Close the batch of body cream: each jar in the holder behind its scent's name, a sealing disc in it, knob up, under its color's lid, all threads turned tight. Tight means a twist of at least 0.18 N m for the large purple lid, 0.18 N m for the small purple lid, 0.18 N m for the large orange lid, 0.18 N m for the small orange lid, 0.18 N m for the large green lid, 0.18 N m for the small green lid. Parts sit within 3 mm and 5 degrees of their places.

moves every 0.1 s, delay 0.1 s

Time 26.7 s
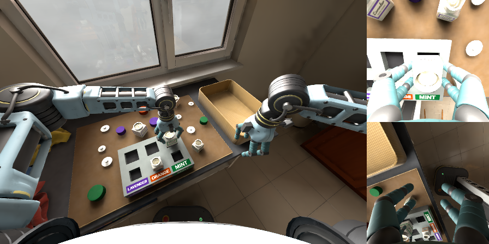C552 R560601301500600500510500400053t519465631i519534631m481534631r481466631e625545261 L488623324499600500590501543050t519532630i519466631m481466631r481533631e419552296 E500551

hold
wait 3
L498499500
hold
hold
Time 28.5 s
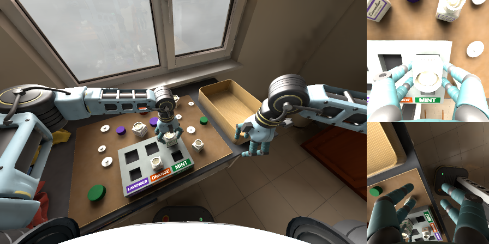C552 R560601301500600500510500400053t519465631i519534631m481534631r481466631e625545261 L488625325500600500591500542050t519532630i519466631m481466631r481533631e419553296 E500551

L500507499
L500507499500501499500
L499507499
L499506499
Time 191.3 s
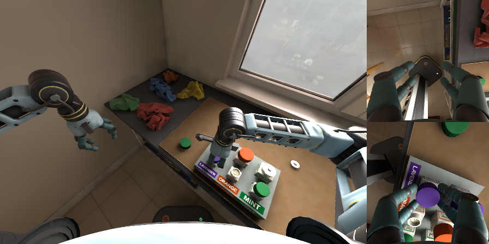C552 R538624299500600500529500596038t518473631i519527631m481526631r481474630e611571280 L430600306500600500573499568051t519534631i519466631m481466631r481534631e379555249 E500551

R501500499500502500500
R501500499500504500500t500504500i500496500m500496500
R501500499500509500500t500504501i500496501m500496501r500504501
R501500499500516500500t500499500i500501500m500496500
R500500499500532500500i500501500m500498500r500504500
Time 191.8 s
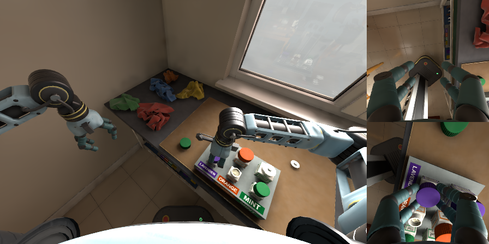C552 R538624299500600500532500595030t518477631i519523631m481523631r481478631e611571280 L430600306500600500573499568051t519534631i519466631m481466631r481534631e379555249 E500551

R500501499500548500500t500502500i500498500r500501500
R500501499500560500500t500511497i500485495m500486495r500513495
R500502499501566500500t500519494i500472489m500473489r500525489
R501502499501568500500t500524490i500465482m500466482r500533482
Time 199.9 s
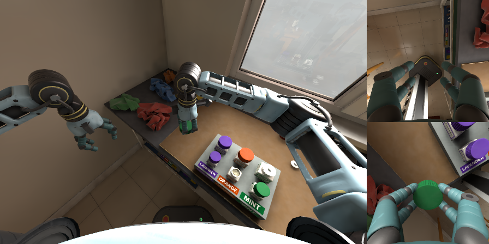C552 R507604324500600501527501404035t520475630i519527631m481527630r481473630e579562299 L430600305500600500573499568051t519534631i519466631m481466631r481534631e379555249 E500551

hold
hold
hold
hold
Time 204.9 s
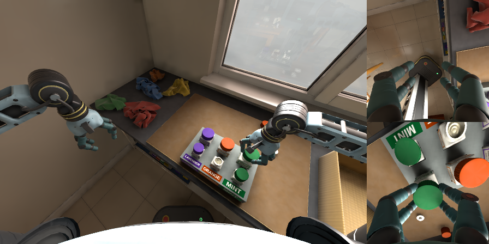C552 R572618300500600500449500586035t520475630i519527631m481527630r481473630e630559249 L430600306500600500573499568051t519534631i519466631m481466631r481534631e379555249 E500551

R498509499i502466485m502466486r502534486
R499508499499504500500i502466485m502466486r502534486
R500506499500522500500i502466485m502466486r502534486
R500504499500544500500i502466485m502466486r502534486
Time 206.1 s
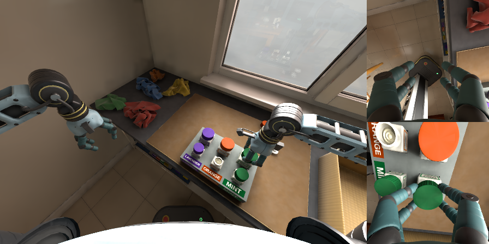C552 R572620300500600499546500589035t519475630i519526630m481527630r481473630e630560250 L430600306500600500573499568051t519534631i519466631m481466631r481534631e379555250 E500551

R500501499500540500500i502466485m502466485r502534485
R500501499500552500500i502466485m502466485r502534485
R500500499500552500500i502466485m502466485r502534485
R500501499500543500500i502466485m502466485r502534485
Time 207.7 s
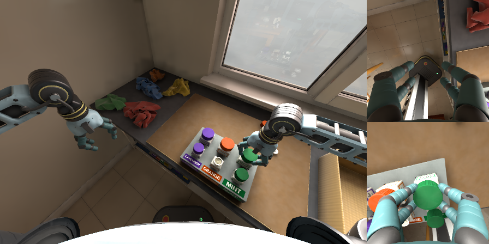C552 R572621300500600499560500420036t519475630i519526630m481527630r481473630e630561250 L430600306500600500573499568051t519534631i519466631m481466631r481534631e379555250 E500551

R500500499500576499500i502466485m502466485r502534485
R500501499500576499500i502466485m502466485r502534485
R500501499500576500500i502466485m502466485r502534485
R500501499500575500500i502466485m502466485r502534485
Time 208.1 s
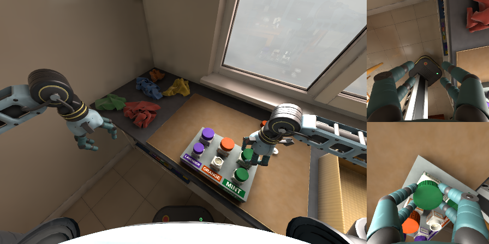C552 R572621300500600500485500401036t519475630i519526630m481527630r481473630e630561250 L430600306500600500573499568051t519534631i519466631m481466631r481534631e379555250 E500551

R500501500500575500500i502466485m502466485r502534485
R500501500500575500500i502466485m502466485r502534485
R500501500500576500500i502466485m502466485r502534485
R500501500500576500500i502466485m502466485r502534485
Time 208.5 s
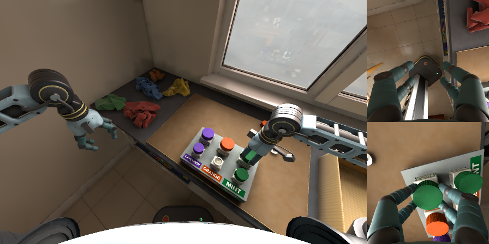C552 R572621300500600500425500434036t519475630i519526630m481527630r481473630e630562250 L430600306500600501573499568051t519534631i519466631m481466631r481534631e379555250 E500551

R500500500500576500500i502466485m502466485r502534485
R500501500500572500500i502466485m502466485r502534485
R500501500500553500500i502466485m502466485r502534485
R500500500500532500500i502466485m502466485r502534485
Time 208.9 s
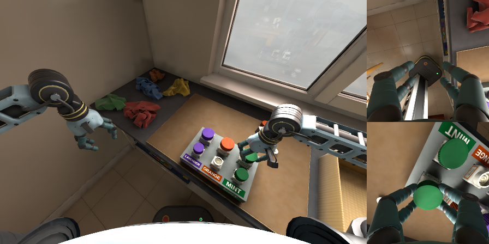C552 R572621300500600500401500517036t519475630i519526630m481526630r481473630e630562250 L430600306500600500573499568051t519534631i519466631m481466631r481534631e379555250 E500551

Ri502466485m502466485r502534485
Ri502466485m502466485r502534485
Ri502466485m502466485r502534485
Ri502466485m502466485r502534485
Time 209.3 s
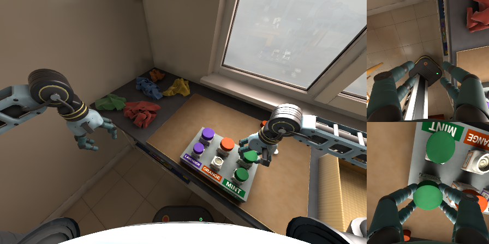C552 R572621300500600500406500535036t519475630i519526630m481527630r481473630e630562250 L430600306500600500573499568051t519534631i519466631m481466631r481534631e379555250 E500551

Rt499515495i502474490m502474490r502527490
R500499499t500505499i501491498m501491498r501509498
R500499499500496500500t500499500i500501500m500501500r500499500
R500499499500477500500t500497500i500503500m500503500r500497500
R500499499500455500500t500496500i500504500m500505500r500496500
R500499499500436500500
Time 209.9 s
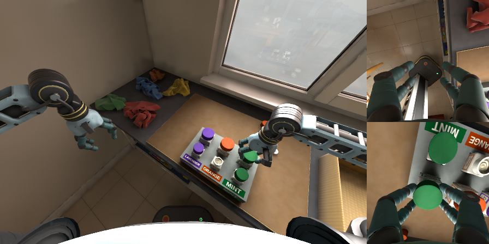C552 R572621300500600500403500525042t519471630i519529631m481529631r481470631e630562250 L430600306500600500573499568051t519534631i519466631m481466631r481534631e379555249 E500551

R500500499500427500500t500498500i500502500
R500500500500424500500m500501500
R500500499500423500500t500498500i500502500m500501500
R500499499500422500500
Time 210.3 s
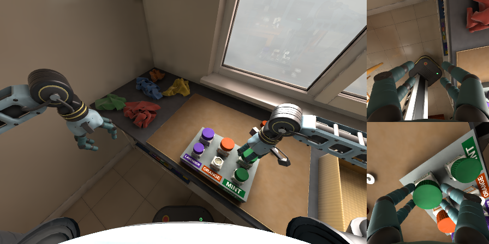C552 R572621300500600499412500452046t519469630i519531631m481532631r481468631e630562250 L430600306500600500573499568051t519534631i519466631m481466631r481534631e379555249 E500551

R500499499500422500500t499498500
R500500499500422500500t499499501
R500500499500423501500
R500500499500423501500
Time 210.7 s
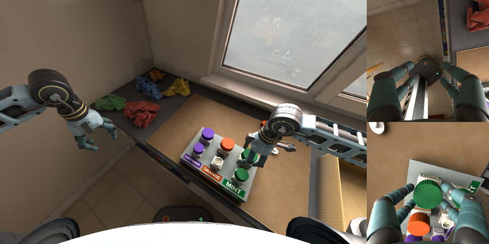C552 R572621300500600499465499406050t518467630i519533631m481533631r481467631e630563250 L430600306500600500573499568051t519534631i519466631m481466631r481534631e379555249 E500551

R500499499501423501500r500499500
R500499499501422500500
R500500499501422500500
R500500499500422500500
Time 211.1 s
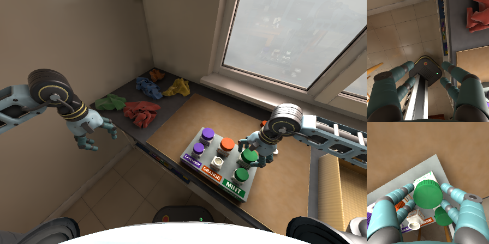C552 R572621300500600500554500416050t518467631i519533631m481533631r481467631e630562250 L430600306500600500573499568051t519534631i519466631m481466631r481534631e379555249 E500551

R500500499500422500500
R500500499500423500500e501495501
R500499499500423501500
R501499500500423501500
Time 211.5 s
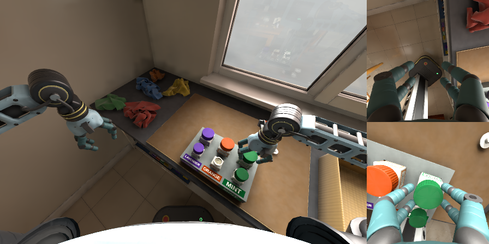C552 R572621300500600499598500482050t518467631i519533631m481533631r481467631e630562250 L430600306500600500573499568051t519534631i519466631m481466631r481534631e379555249 E500551

R501499499500422501500
R500500499500422500500
R500500499501422500500
R500500499500422500500
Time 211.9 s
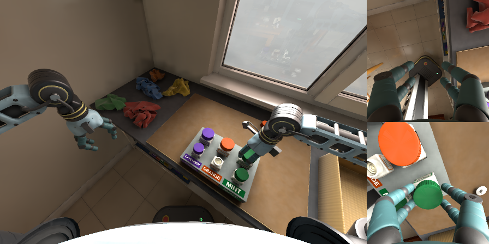C552 R572621300500600499580500560050t518467631i519533631m481533631r481467631e630561250 L430600306500600500573499568051t519534631i519466631m481466631r481534631e379555249 E500551

R500500499500426500500
R500499499500445500500
hold
hold
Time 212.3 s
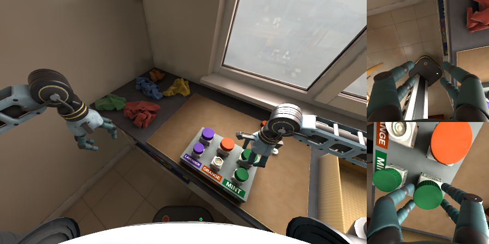C552 R572621300500600500520500598050t518467631i519533631m481533631r481467631e630562250 L430600306500600500573499568051t519534631i519466631m481466631r481534631e379555249 E500551

hold
hold
hold
Rt500505500i500495501m500495501r500505501
R500500499500502500500
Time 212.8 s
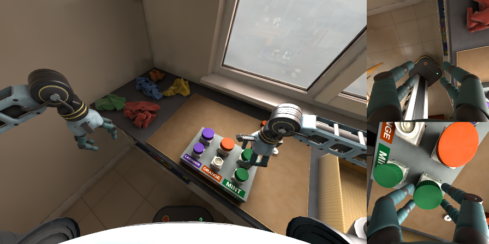C552 R572621300500600500513500599049t518467631i519533631m481533631r481467631e630561250 L430600306500600500573499568051t519534631i519466631m481466631r481534631e379555249 E500551

R500500499500504500500t500505500r500505500
R500500499500509500500t501500500i500495500m500500499r500501500
R500501499500516500500t500504500i500494499m500493499r500506499
R500501499500533500500t500513496i500480494m500479494r500520494
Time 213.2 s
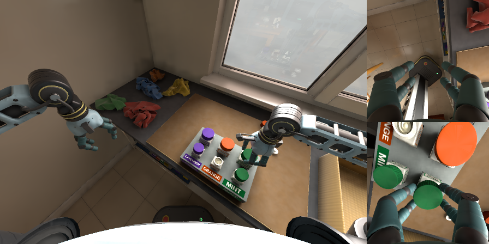C552 R572621300500600500517500599042t518471631i519529632m481530631r481470631e630562250 L430600306500600500573499568051t519534631i519466631m481466631r481534631e379555249 E500551

R500502499500549500500t500522493i500468487m500467488r500533488
R500502499500561500500t500523491i500465484m500464484r500536484
R500501499500567500500t500521492m500465485r500535485
R500500499500570500500
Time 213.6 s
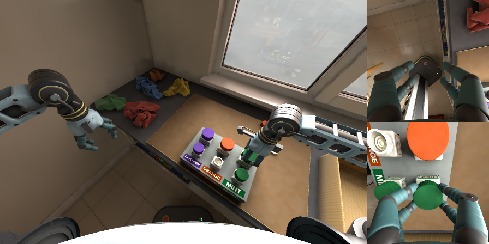C552 R572621300500600499563500578035t519475630i519526631m481527630r481473631e630562250 L430600306500600500573499568051t519534631i519466631m481466631r481534631e379555249 E500551

R500500499500571500500t499520493i500466485
R500501499500571500500
R500501499500571500500
R500501499500571500500
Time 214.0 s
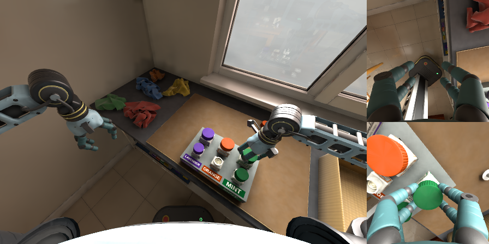C552 R572621300500600499599500514035t519475630i519526631m481527630r481473631e630562250 L430600306500600500573499568051t519534631i519466631m481466631r481534631e379555249 E500551

R500500499500571500500
R500501499500571500500
R500501499500571500500
R499501499500571499500
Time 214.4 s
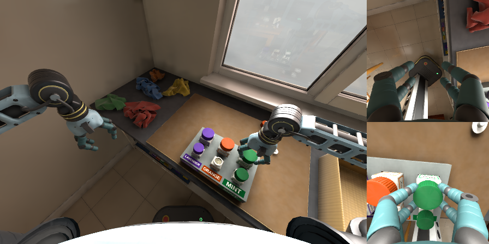C552 R572621300500600499582500443035t519475630i519526631m481527630r481473630e630563250 L430600306500600500573499568051t519534631i519466631m481466631r481534631e379555249 E500551

R499500499500571499500
R499501499500571499500
R500501499500570500500
R500501499500563500500
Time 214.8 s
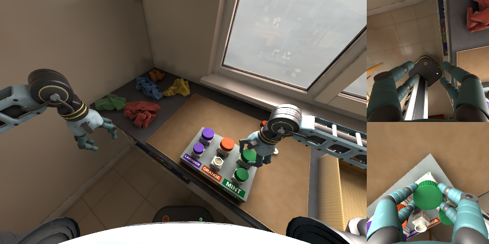C552 R572621300500600499521499402035t519475630i519526631m481527631r481473630e630563250 L430600306500600500573499568051t519534631i519466631m481466631r481534631e379555250 E500551

R499500499500554500500
R498499499500487500500
Rt500517494i501471487
R496499501
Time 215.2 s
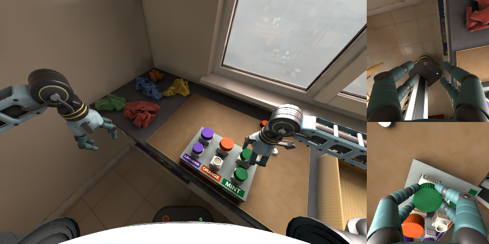C552 R572621300500600499489499401025t519479629i519521630m481529631r481470631e629563250 L430600306500600501573500568051t519534631i519466631m481466631r481534631e378555250 E500551

hold
hold
Ri500474488m500466486r500536486
R497499499t499505499i500486495m500478494r500524493
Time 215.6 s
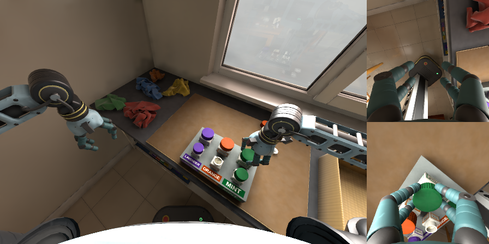C552 R572621300500600499505499400024t520480628i519521630m481529631r481470631e629563250 L430600306500600500573500568051t519534631i519466631m481466631r481534631e378555250 E500551

Rt499493502i500504500m500496499r500506499
R498498499t499487503i500512502m500505501r500497500
R498493499t499486502i500513501m500505500r500497499
R499486499502498500500t498491501i500513501m500505500r500497500
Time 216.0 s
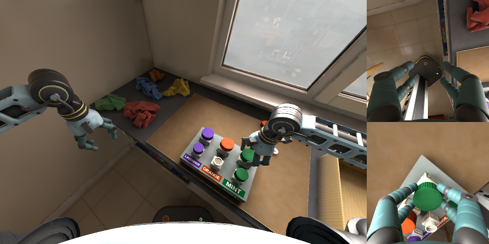C552 R572621300500600499506499400041t520471631i519528631m481531631r481468631e629563250 L430600306500600500573500568051t519534631i519466631m481466631r481534631e379555249 E500551

R500481499t499497500i500507500m500502500
R500481499t499500500i500501500r500499500
R500486499t500501500i500498500
hold
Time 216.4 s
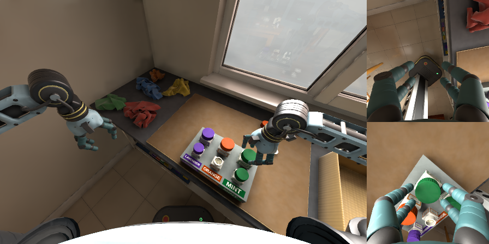C552 R572617300500600501507501400054t518465631i519536631m481534631r481466631e630562249 L430600306500600500573499568051t519534631i519466631m481466631r481534631e379555249 E500551

R500496499
hold
hold
hold
R510493503t500505500i500495500m500495500r500505500
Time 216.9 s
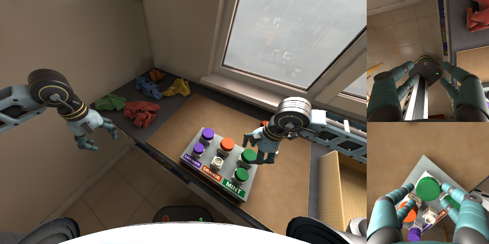C552 R572615300500600501507501400052t519466631i519534631m481534631r481466631e630561249 L430600306500600500573499568051t519534631i519466631m481466631r481534631e379555249 E500551

R522488508499500500500
R539490514t500505500i500495500m500495500r500505500
R552498519t500501500i500498500m500499500r500501500
R558511522t500506499i500492499m500492499r500508499
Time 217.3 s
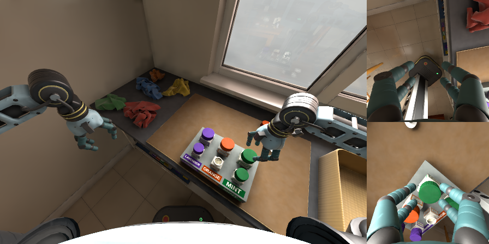C552 R577612302500600500507500400043t519471631i519530631m481530631r481470631e631559247 L430600306500600500573499568051t519534631i519466631m481466631r481534631e379555249 E500551

R560523522t500502500i500497500m500497500r500503500
R558533521t500506499i500492499m500492499r500508499
R555540520t500499500i500501500m500501500r500499500
R549543517t500499500
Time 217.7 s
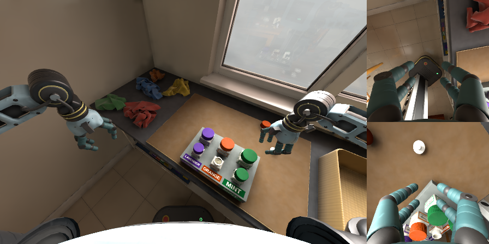C552 R595617309499600499507499400034t519475631i519525631m481525631r481475631e632556242 L430600306500600500573499568051t519534631i519466631m481466631r481534631e379555249 E500551

R543543515
R533539511
R525534508
R515523504
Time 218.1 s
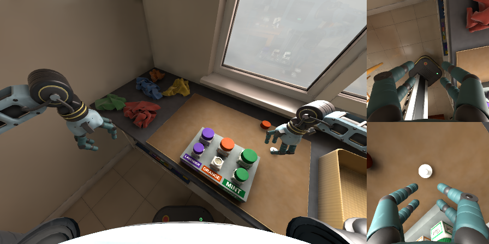C552 R609630314499600499507499400036t519474631i519526631m481526631r481474631e631559243 L430600306500600501573499568051t519534631i519466631m481466631r481534631e379555249 E500551

hold
hold
hold
hold
